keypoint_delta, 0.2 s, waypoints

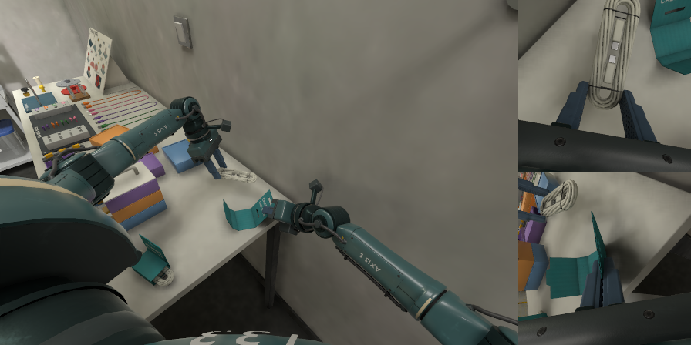R 25 517 427, -59 55 59, 76 62 18, 1. L -123 484 562, 34 94 -8, -26 1 -97, 40. Base. Head 31 41. Camera 565, 0 66 75, 100 0 0

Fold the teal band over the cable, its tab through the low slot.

R500503500505504500498499499 L513496495490500497503500477 B500500500 E500500
